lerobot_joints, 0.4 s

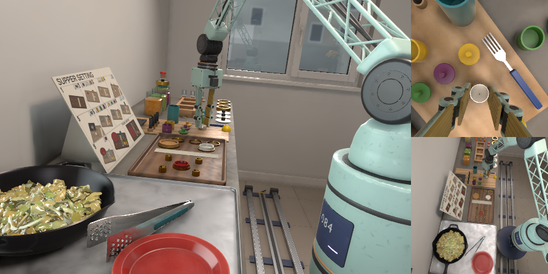R joints 69 47 96 0 37 -9, 328 -770 43, 0 0 -100, -86 -50 0, 37. Torso joints 145. Base. Camera 596 599 385, -20 -94 -28, -98 18 9
{"j1.pos": 68.8, "j2.pos": 47.3, "j3.pos": 95.7, "j4.pos": 0.0, "j5.pos": 37.1, "j6.pos": -9.2, "grip.pos": 21, "t1.pos": 145.0, "forward.pos": 0.0, "left.pos": 0.0, "turn_left.pos": 0.0}

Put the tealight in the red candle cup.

{"j1.pos": 68.6, "j2.pos": 46.0, "j3.pos": 96.4, "j4.pos": 0.0, "j5.pos": 37.7, "j6.pos": -8.9, "grip.pos": 18, "t1.pos": 145.0, "forward.pos": 0.1, "left.pos": 0.2, "turn_left.pos": 0.0}
